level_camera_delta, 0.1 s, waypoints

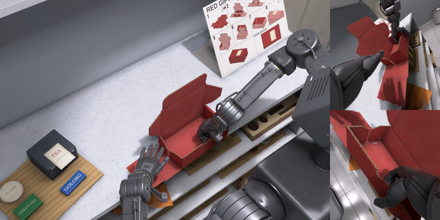R 168 1152 751, 22 96 -16, -78 27 56, 41, tips 13 8 105, 18 60 104, 4 64 103, -11 65 102, -23 67 92. L -30 1101 599, 4 97 25, -25 25 -93, 24, tips 47 -87 62, 22 -119 83, 4 -129 86, -15 -121 82, -33 -103 71. Base. Camera 2021, 1 79 61, 100 -1 0

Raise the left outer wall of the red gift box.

R502506502500500500507t500501500i500511502m500505501r500500500l500500500 L515483511512479496499i500500499m500499500r500500500l499501501 B500500500
